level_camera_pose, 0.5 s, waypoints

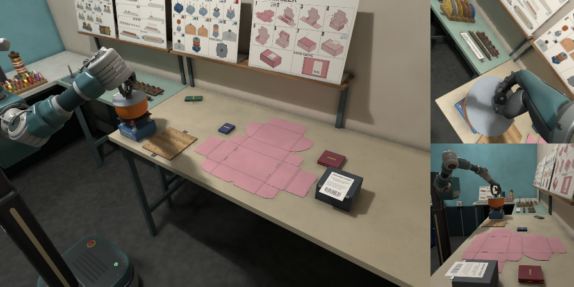R -460 605 1255, 0 100 0, 24 0 97, 28, tips 15 22 125, 24 62 126, 6 67 126, -10 40 66, -21 39 60. Base. Camera 834, -6 60 80, 100 9 0
R385651564500600500524500597028t500500500i500500500m500500500r500500500l500500500 B500500500

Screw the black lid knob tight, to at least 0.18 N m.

R385651564500600500543500590009t502526493i498488495m499487495r500500496l501501496
